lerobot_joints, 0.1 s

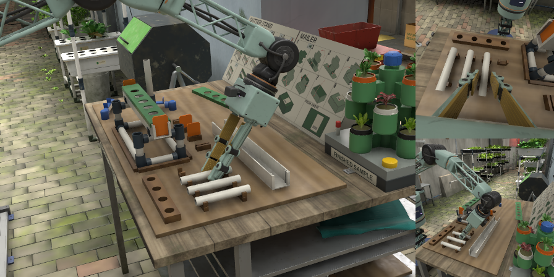R joints 11 67 56 -7 92 -10, 852 -203 47, -57 0 -82, 0 100 0, 38. Torso joints 153. Base. Camera 476 -1287 628, 29 87 -39, 93 -35 -7
{"j1.pos": 11.3, "j2.pos": 66.6, "j3.pos": 55.7, "j4.pos": -6.5, "j5.pos": 92.0, "j6.pos": -9.6, "grip.pos": 21, "t1.pos": 152.8, "forward.pos": 0.0, "left.pos": 0.0, "turn_left.pos": 0.0}

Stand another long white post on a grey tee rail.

{"j1.pos": 11.3, "j2.pos": 66.6, "j3.pos": 55.7, "j4.pos": -6.5, "j5.pos": 92.1, "j6.pos": -9.6, "grip.pos": 0, "t1.pos": 152.8, "forward.pos": 0.0, "left.pos": 0.0, "turn_left.pos": 0.0}
